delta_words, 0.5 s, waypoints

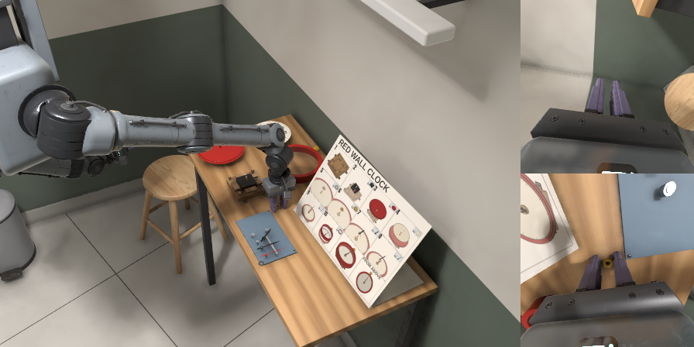R 56 1266 1224, 0 100 0, -91 0 -42, 26. L -454 1238 1555, 66 0 75, 0 100 0, 16. Base. Camera 1279, 0 68 74, 100 0 0

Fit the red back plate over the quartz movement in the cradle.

R up 78 away 1 tipaway 0 B500500500
